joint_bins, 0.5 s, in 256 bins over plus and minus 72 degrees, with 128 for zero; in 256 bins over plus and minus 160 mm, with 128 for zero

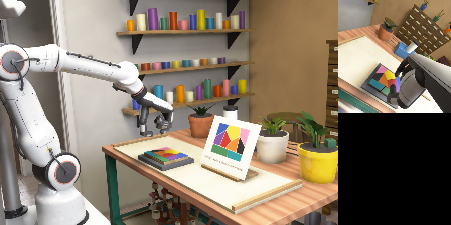R joints -11 -24 130 -20 43 4, 485 87 124, 1 2 -100, 100 3 1, 18, tips 24 39 155, 24 94 157, 9 62 104, -14 58 88, -31 56 80. Torso joints 385. Base. Camera -204 -1054 483, 54 82 -20, 83 -56 -4

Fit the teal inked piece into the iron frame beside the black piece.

143 128 122 141 134 102 33 128 128 128 128 128 128 128 128 129 128 128 130 128 128 130 128 128 128 128
